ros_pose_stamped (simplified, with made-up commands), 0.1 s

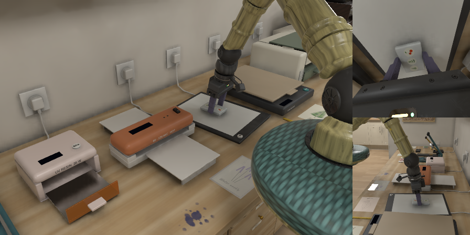R 573 -238 33, 18 2 -98, -13 99 0, 57. Camera -73 571 581, 63 -59 -50, -69 -73 -1
pose: {position: {x: 0.5725, y: -0.2383, z: 0.0328}, orientation: {x: -0.065, y: 0.994, z: 0.007, w: 0.092}}
gripper: {position: 0.0567}

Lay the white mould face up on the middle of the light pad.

pose: {position: {x: 0.5727, y: -0.2382, z: 0.0265}, orientation: {x: -0.065, y: 0.994, z: 0.007, w: 0.092}}
gripper: {position: 0.0526}
